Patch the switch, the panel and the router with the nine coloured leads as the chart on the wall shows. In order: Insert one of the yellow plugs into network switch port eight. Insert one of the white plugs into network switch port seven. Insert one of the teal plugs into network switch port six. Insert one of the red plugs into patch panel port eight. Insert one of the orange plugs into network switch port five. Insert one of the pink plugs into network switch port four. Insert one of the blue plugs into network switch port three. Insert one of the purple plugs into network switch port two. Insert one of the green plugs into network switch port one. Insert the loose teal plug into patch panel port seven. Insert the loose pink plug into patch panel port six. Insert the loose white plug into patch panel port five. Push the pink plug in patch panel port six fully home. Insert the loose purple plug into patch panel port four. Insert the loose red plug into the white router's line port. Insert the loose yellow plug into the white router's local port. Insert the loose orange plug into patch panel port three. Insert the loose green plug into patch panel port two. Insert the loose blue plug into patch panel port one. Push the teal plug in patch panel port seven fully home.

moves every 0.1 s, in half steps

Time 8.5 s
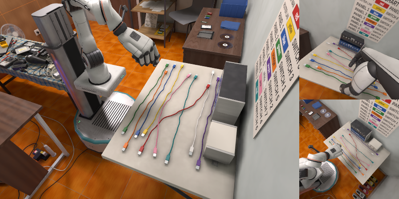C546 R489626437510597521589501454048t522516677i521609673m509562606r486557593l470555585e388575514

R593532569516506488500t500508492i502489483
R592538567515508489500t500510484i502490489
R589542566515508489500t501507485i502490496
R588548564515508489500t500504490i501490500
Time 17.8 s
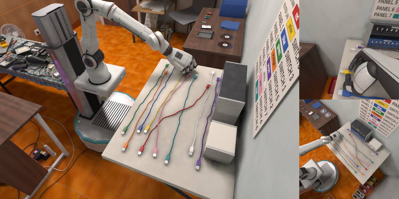C546 R547672483530586540580500440008t525546655i525587657m509563603r486556592l469556584e410577502

R492494493501528497500
R496494495502520499500m500499502
hold
hold
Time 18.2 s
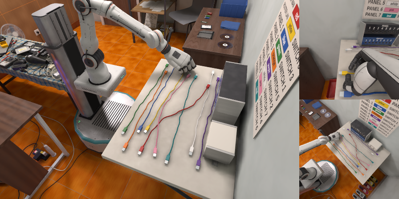C546 R547671482535586538572500431007t525546655i525587657m509562605r486557593l469556585e407576504

hold
R498500501500498500500t500501500i500499500
R499502503500492500500t500503499i501496499m500500499r500501499l501500499
R501502502500486500500t500501500i500499500m499500500r500501501l501500500
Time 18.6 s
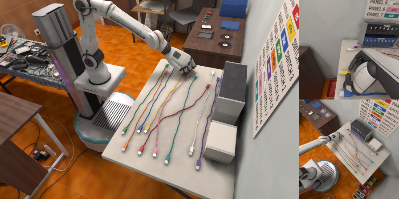C546 R547672483534586539575500434005t525548654i525586656m509561605r486557593l470556585e408576504

R504502503500484500500t500504498i501496498m500500499r500501499l501500498
R504504503499484498500t499500500i499500500m500500501r500500501l500499500
R504504505501488497500
R503504505502494499500i500501501l500500501
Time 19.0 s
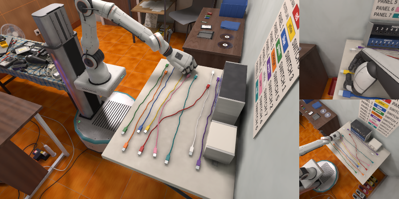C546 R548673484530586542581500442004t524549654i525585656m509561605r486557593l470555584e410577502

R499502503500498500500t500499501
R498500501
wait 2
Rt500503501i500496500
Rt500504500i500495500
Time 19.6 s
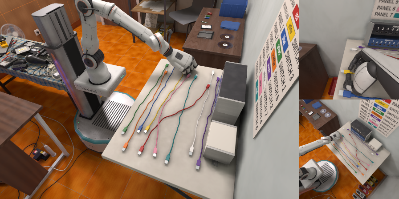C546 R548673484530586542582500443003t524549654i526585657m509561605r486557594l470556585e411577502

Rt500504500i500495500
Rt500500499i500499499
Rt500505498i501495497m500500497r499500497l500500498
Rt501510495i502490494m500499495r500500496l501500496
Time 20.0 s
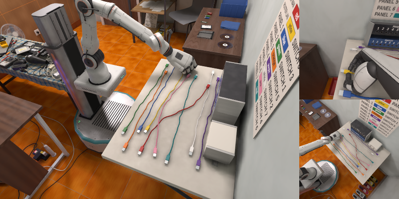C546 R548673484530586542582500443000t525550654i525583657m509561605r486557594l470556585e411577502

Rt501511495i502489494r500500496
R498498501m500500495r500500496l501501496
R498494501t500506497i501494497m500500495r500500496l501501496
R497486499t500504498i501496498r500500496
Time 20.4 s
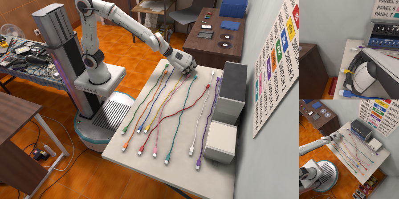C546 R548673484530586542582500443000t525551654i526582656m509561598r486557588l470557579e411577502

R499478498m500500496r500501496l500501497
R499472498m500500496r500501496l500501497
R498470501m500500496r499501496l500501497
R498468501t500504499m500501496r499501496l500501497
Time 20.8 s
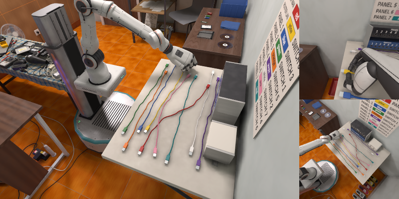C546 R548668484530586542582500443000t525551654i526582656m509561593r486558583l470558575e409577503

R497474499
R497486499
Rt501505498i501495498m500502498r500502499l500501499
hold
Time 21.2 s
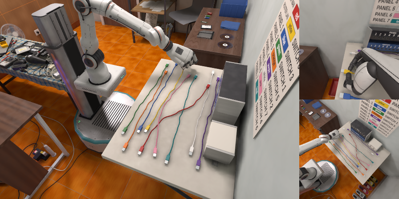C546 R548664484530586542582500443000t525551654i526582656m509562590r486559580l469559573e408576503

hold
R507478486500508500500r499502499
R514460469500518500500
R516448459500526500500t500507497i501493497
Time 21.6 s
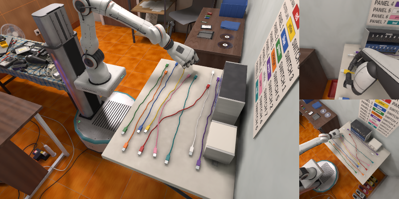C546 R550660481532586540578500437000t525551654i526582656m509564589r485561579l469560572e407576503

R519448456500532500500t500508497i501492497
R521448455498536501500t500510496i501491496
R520456453498538501500t501511496i501490495
R516464455498540501500t502512495i502489494
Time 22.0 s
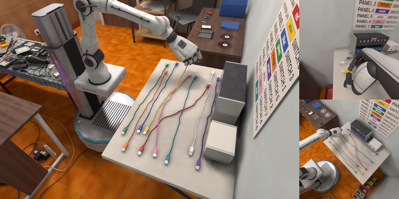C546 R555650470541586531559501420000t524551654i526581656m509564589r485561579l469560572e409577503

R515472457498540501500i503488494
R515480462497538499500
R515488462497538499500
R511494464497538499500
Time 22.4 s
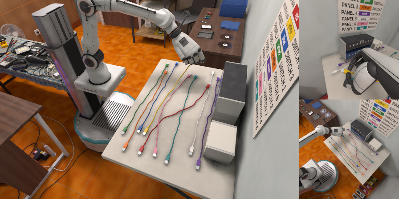C546 R559646461548586518534501406000t525552654i527581657m509564589r485561579l469560572e413578503

R508498461498538501500
R503504454498538501500
R497508446498540501500
R489514434498540501500
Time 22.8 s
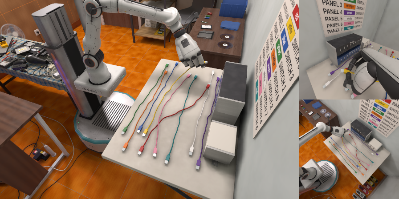C546 R560646450551586503506500400000t525552654i527581657m509564589r485561579l469560572e421580502

R484518424498538501500
R474524413500536500500
R466528405500534500500
R461530403498530501500
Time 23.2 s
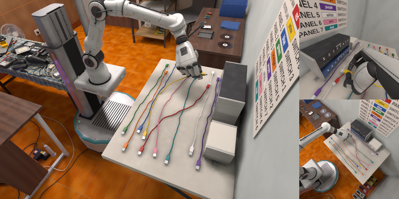C546 R555651431550586490479501402000t525552654i527581657m509564589r485561579l469560572e428583498

R460528406498526501500
R460530406498524501500
R465532404498524501500t501510495i500490494
R476532407498522501500t501512495i500489494
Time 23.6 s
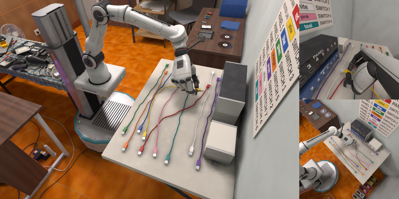C546 R548658409547586481461500408000t525552654i527581656m509564589r485561579l469560572e432586492

R486528409498520501500i501488494
R502524420498516501500
R515518438500512500500
R523512460
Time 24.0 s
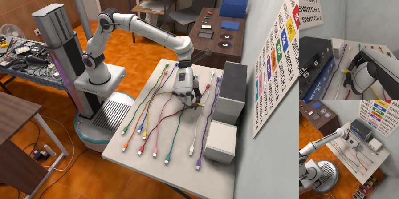C546 R548664392544587476450501413000t525551654i526581656m509564589r485561579l469560572e441594484

R523506478
R514500491497502499500
Rt501511495i502490495
Rt501509496i502491495
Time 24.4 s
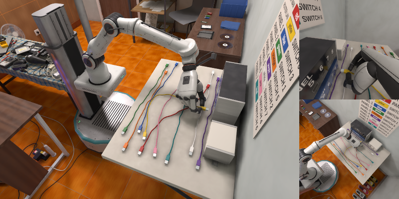C546 R551665388543587474449500414000t525551654i526581657m509564589r485561579l469560572e445598482

Rt501505498i501495498r500501499l500500499
hold
hold
Ri501495497l501500500
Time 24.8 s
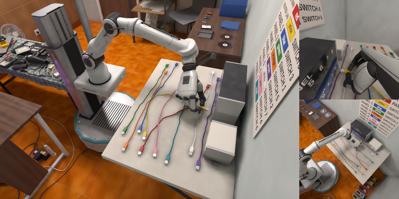C546 R551665388543586474449500414000t526551654i526581657m509564589r485562579l468560572e445597482

R504498498500498500500
R510498498499496503500
R515500495500494504500
R516500497499494503500
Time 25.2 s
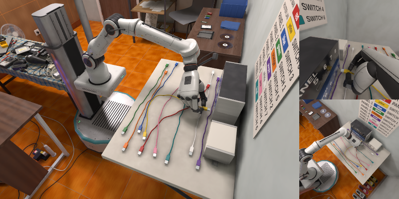C546 R553665388543587475451499413000t526551654i526582656m509564589r486562579l468560572e447599481

R514500496499496503500
R508498498498498501500
hold
R500498500
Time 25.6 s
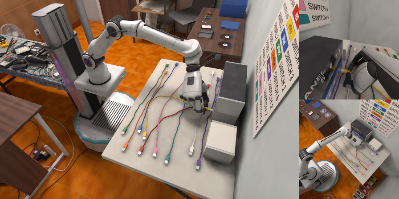C546 R555665387542587475453498412000t526551654i526582656m509564589r486562579l468560572e448601480

hold
hold
hold
R497498499500498500500
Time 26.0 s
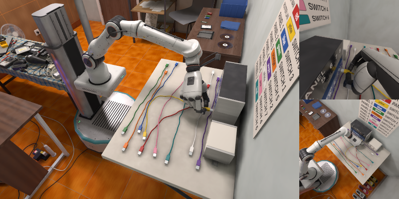C546 R556665387542587475453498412000t526551654i526582656m509564589r486562579l468560572e448601480

R499498498501496497500
R499500498
R502500499
R502498499
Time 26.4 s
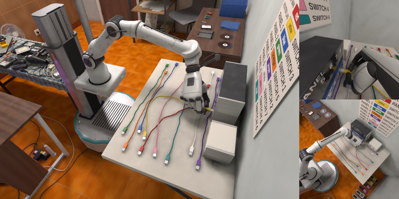C546 R556665387543587476454499411000t526551654i526582656m509564589r486562579l468560572e448601480

R502498499
R502498499
R504498498
R504496498
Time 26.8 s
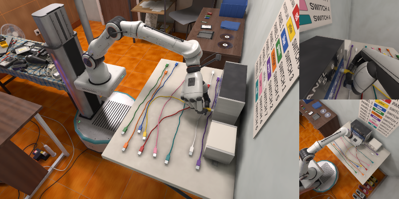C546 R557665387543587476454499411000t525551654i526582656m509564589r486562579l468560572e449602479

R505498497t500506497i501494497
R506498499t500507497i501493497
R506500499t501508496i502491496
Rt501510496i502490495
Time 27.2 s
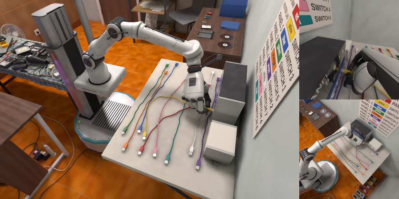C546 R558665386543587476454499411000t525552654i526582656m509564589r486562579l468560572e449603479

R502500499499500498500t501511495i502489494
Rt502512495i502488494
hold
hold
R500498500t501506497i501494497
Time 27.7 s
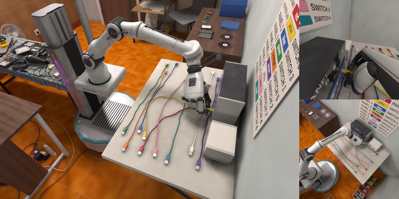C546 R558665386544587476454499411000t524552654i526582656m509564589r486562579l468560572e449603479

R496498500t499500500i499500500
R490500502500502500500t500499500i500501500
R486500507500506500500t500498500i500502500
R484498508500510500500
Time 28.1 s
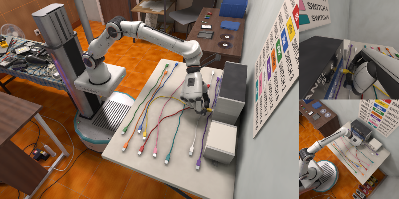C546 R556666387543586475452499413003t524550654i526583656m509564589r486562579l468560572e449602480

R486496507500508500500t500499500i500501500
R489500505501504502500t500499500i500502500m500498507r500499502l500499502
Rm500497510r500497509l501497507
Rt500499500m499499512r500498506l502495507
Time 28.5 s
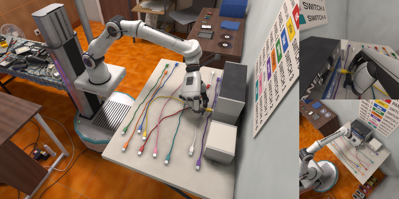C546 R555666387542587474449498414003t524549654i526585656m509561597r486559584l469557576e448601480

Rm499500509r500497510l501498508
Rt500503501i500498500m500501507r500498508l501499507
R497502499t500505501i500495500
R497504499
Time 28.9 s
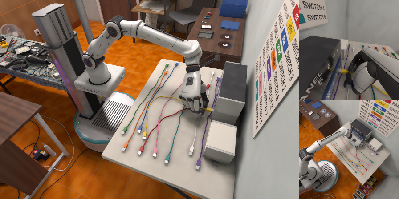C546 R555666387542587474449498414000t524552655i526583657m509562605r486557593l470555584e449601480

Rt500504500i500495500r500500501
Rt500498500i500495500
R502496499i500495500
R507494497500502500500t500500499i500499499
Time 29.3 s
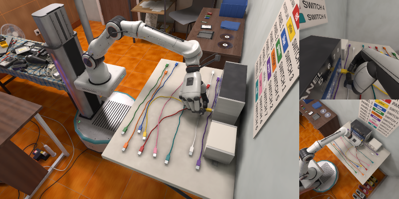C546 R555666387542587474449498414000t524551655i526578657m509562605r486557594l470555584e449602480

R509494496t501508497i501495497m499500498r500500498l501500498
R509492496t502515494i502490494m500499495r500500496l501500496
R509494496t503518491i503485491r500500496
R512496497m500500495r500500496l501501496
